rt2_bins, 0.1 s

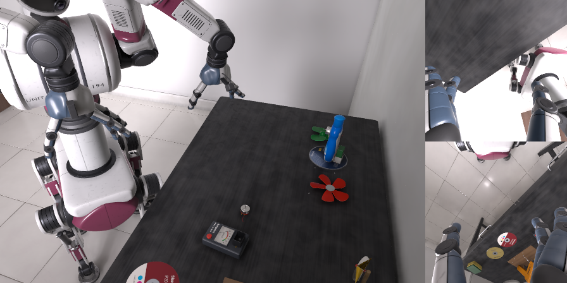R 503 1 233, 0 0 -100, 0 100 0, 126, tips 0 -76 145, 23 99 132, 0 74 147, -23 99 132. L 326 416 145, -22 0 -98, 0 -100 0, 126, tips 0 76 145, 23 -101 131, 0 -74 147, -23 -101 131. Camera 1170 13 686, -72 34 -61, 44 90 -1

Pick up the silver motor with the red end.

0 128 128 128 128 128 128 0 128 128 128 128 128 128 128 128 128 128 128 128 128 128 128 128 128 128 0 128 128 128 128 128 128 128 128 128 128 128 128
